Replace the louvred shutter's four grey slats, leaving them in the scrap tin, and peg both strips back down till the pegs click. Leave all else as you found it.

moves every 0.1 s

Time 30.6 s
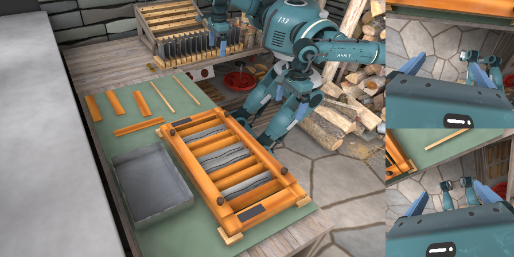C541 R530629533500600500466500594110e524585606 L589640441500600499466500594110e663591446

hold
B501501500
B502504501
B504509503
B505514504
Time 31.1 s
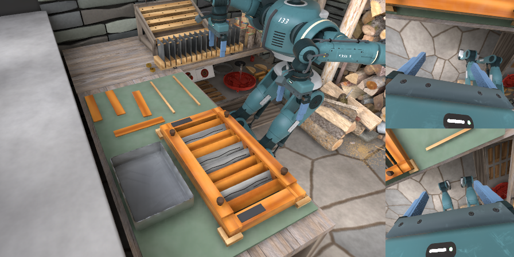C541 R530629531500600500466500594110e523585604 L589640439500600499466501594110e664591444

B507518505
B509522506
B511526507
B513529508
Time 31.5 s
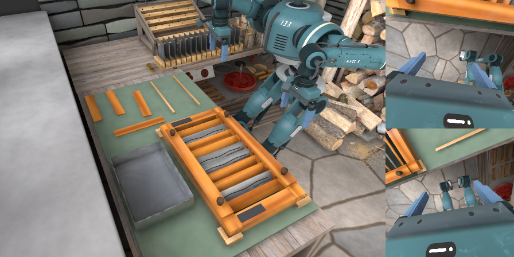C541 R530629520500600500464500593110e523585593 L591640429500600499464501593110e666591435

B514532508
B515534509
B515536510
B516538511
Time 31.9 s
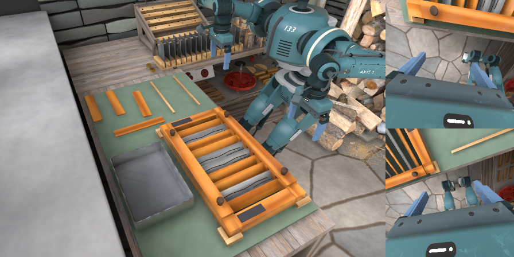C541 R531629499500600500461500592110e521585570 L594640410500600499461500592110e669591417

B516540511
B517540510
B517539510
B516538510
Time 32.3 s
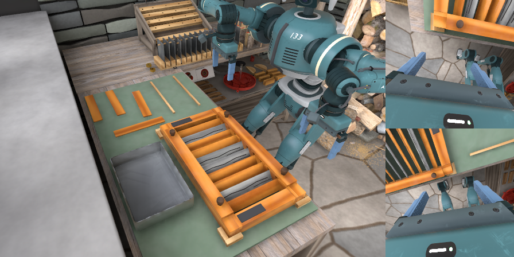C541 R532629480500600500459500591110e520585554 L598640393500600499459500591110e672591405

B515537511
B515536510
B514534509
B513531508
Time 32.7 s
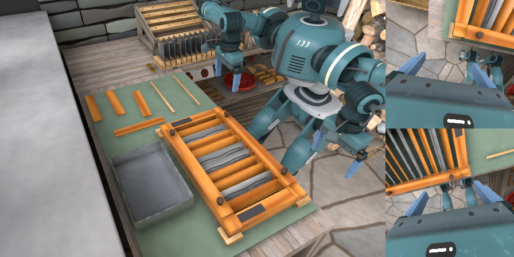C541 R534629461500600500456500590110e520585534 L603640376500600499456500590110e676591389

B512528508
B511524507
B509520506
B507516504
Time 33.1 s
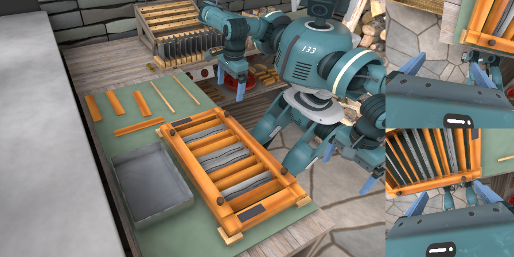C541 R536629448500600500454500589110e520585520 L606641364500600499454500589110e680591379

B505512503
B503508502
hold
hold
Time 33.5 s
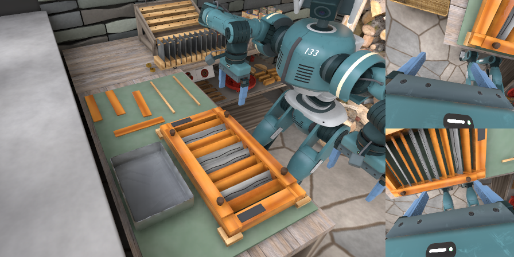C541 R537629443500600500454500589110e521585516 L607640360500600499454500589110e681591375

hold
hold
hold
hold
L500501501
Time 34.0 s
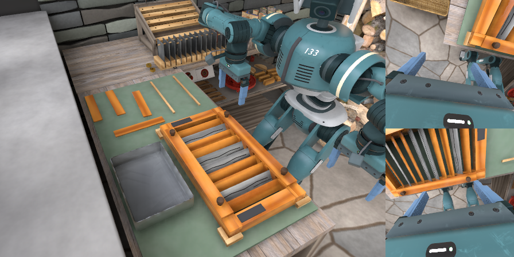C541 R536629444500600500454500589110e521585516 L607640361500600499454500589110e681591376

L500503501501499500500e501505499
L499507503502498501500e500511497
L498511505503497502500e500516496
L496513507504496502500e499518495
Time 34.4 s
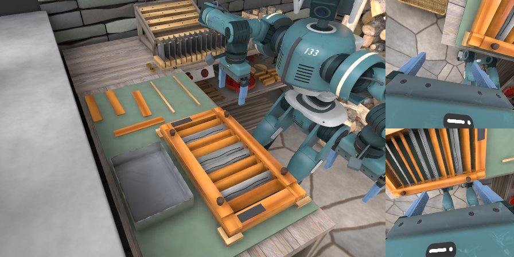C541 R537629444500600500454500589110e521585516 L607644362498600503451497587110e681595375

L493516510505496501500e496521493
L489518513505496501500e495524492
L486518516505497502500e491527491
L482517519505498501500e486527490
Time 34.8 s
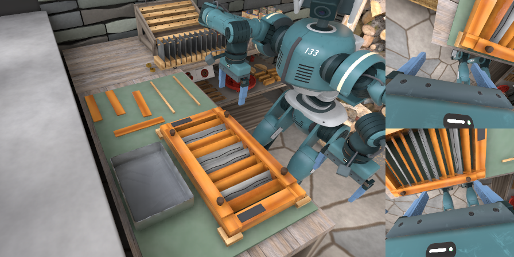C541 R537629444500600500454500589110e521585516 L602651368495599510447489584110e679604372

L478516522504499500500
L476514524503500500500e477523489
Re500498500 L475511525501501500500e474518489
L475508525499502499500e470512489
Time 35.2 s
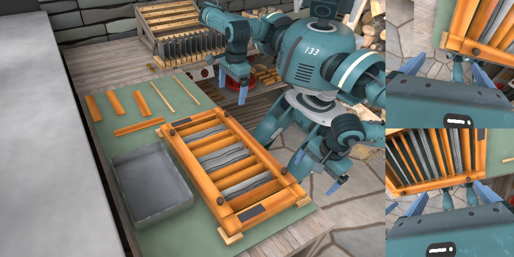C541 R537629444500600500454500589110e521584516 L592657377496599513447487584110e670614367

L474504524498503499500e468507489
L477501523497504499500e469502491
L481500519495504499500e470501494
L484499517495503499500e473497495
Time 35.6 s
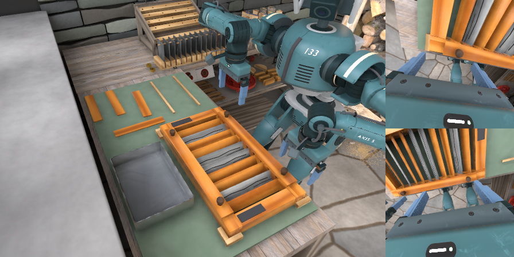C541 R537628444500600500454500589110e521585516 L582657387498600507451493587110e656616363

L486499514495502499500e477494496
L490498510495502499500e482494497
L493497507496502500500e486496499
L496498504497501500500e492496499
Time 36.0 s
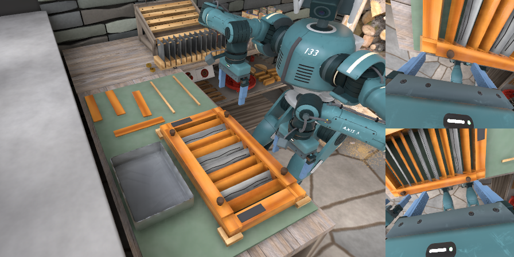C541 R536629444500600500454500589110e521584516 L579656391499600501453499588110e648614362

hold
L499500500
hold
hold
R503506498500500500460 L500500501500500500460
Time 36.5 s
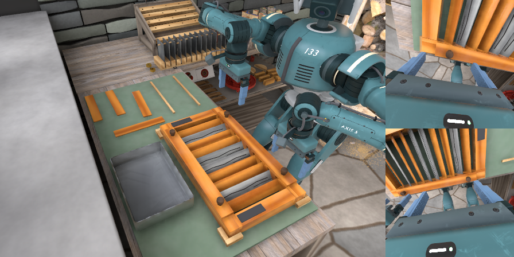C541 R537629444500600500454500589110e521585516 L578656391500600500453500588110e647613362

R507514497500500500460 L500500501500501500460
R513525494500500500460 L500500500501501500460
R518534492500500500460 L500500500501500500460
R522542489500500500460 L500501500500499500460
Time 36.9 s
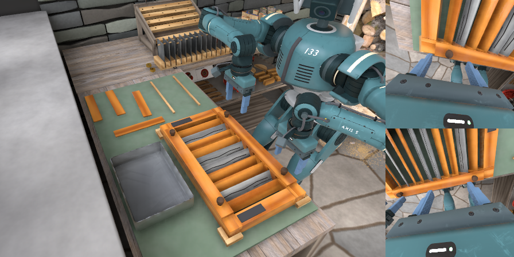C541 R543640441500600500454500589076e521588513 L578656391500600501454499589076e647613362

R524547488500500500460 L500501500500500500462
R523544489500500500460
R520538491500500500460 L500500500500500500500
R515529493500500499467
